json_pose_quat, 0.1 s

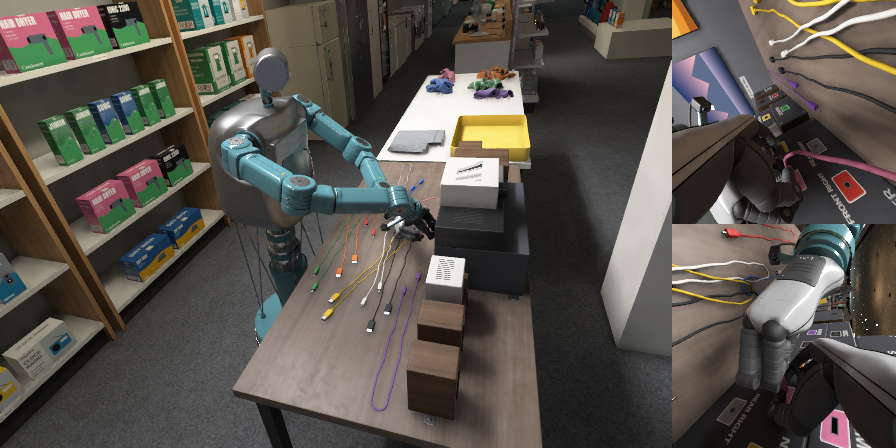R 673 -161 105, 58 -2 -81, -5 100 -5, 5, tips 18 32 107, 19 61 109, 6 45 63. L 643 -164 105, 94 -5 -35, 6 100 0, 7, tips 17 -29 107, 18 -59 108, 7 -43 74. Base. Camera 806 -1226 830, -35 78 -52, 94 33 -12
{"right": {"position": [0.673, -0.161, 0.105], "rotation": [0.304, -0.031, 0.952, -0.018], "gripper": 0.005, "thumb": [0.018, 0.032, 0.107], "index": [0.019, 0.061, 0.109], "middle": [0.006, 0.045, 0.063]}, "left": {"position": [0.643, -0.164, 0.105], "rotation": [0.571, 0.023, 0.820, -0.017], "gripper": 0.007, "thumb": [0.017, -0.029, 0.107], "index": [0.018, -0.059, 0.108], "middle": [0.007, -0.043, 0.074]}, "base": [0.000, 0.000, 0.000]}

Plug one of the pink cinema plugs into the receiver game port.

{"right": {"position": [0.676, -0.157, 0.105], "rotation": [0.305, -0.034, 0.952, -0.019], "gripper": 0.000, "thumb": [0.017, 0.059, 0.086], "index": [0.024, 0.033, 0.086], "middle": [0.006, 0.044, 0.064]}, "left": {"position": [0.646, -0.164, 0.105], "gripper": 0.002, "thumb": [0.017, -0.033, 0.107], "index": [0.018, -0.054, 0.108], "middle": [0.007, -0.043, 0.075]}}
